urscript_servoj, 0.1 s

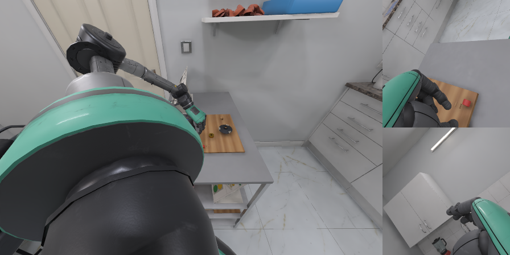R joints 50 13 7 128 13 -70 74, 511 -246 642, 82 57 4, 51 -76 40, 96, tips 15 -12 123, 21 106 124, 4 106 125, -13 107 122, -28 104 102. L joints 19 111 -58 94 -20 54 65, 295 518 115, 7 4 -100, -41 91 0, 7, tips 15 -31 125, 16 -63 125, 6 -44 74, -10 -40 66, -22 -39 59. Torso joints 351. Base. Head 63 40. Camera 53 76 568, 33 69 -65, 89 -45 -3
servoj([0.8667, 0.2182, 0.1213, 2.2312, 0.2293, -1.2276, 1.2978]) # right
rq_move(0) # right
set_thumb([0.015, -0.012, 0.123]) # right
set_index([0.021, 0.106, 0.124]) # right
set_middle([0.004, 0.106, 0.125]) # right
set_ring([-0.013, 0.107, 0.122]) # right
set_little([-0.028, 0.104, 0.102]) # right
servoj([0.3370, 1.9383, -1.0198, 1.6332, -0.3484, 0.9341, 1.1289]) # left
rq_move(236) # left
set_thumb([0.015, -0.031, 0.125]) # left
set_index([0.016, -0.063, 0.125]) # left
set_middle([0.006, -0.044, 0.074]) # left
set_ring([-0.010, -0.040, 0.066]) # left
set_little([-0.022, -0.039, 0.059]) # left
set_torso([0.351])
set_base([0.000, 0.000, 0.0000])
set_head([1.1029, 0.6895])

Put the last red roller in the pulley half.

servoj([0.8614, 0.2176, 0.1219, 2.2332, 0.2291, -1.2250, 1.2974]) # right
servoj([0.3784, 1.8964, -1.0151, 1.6349, -0.4427, 1.0050, 1.0647]) # left
set_index([0.016, -0.062, 0.125]) # left
set_little([-0.021, -0.039, 0.059]) # left
set_torso([0.352])
set_base([0.000, 0.000, -0.0002])
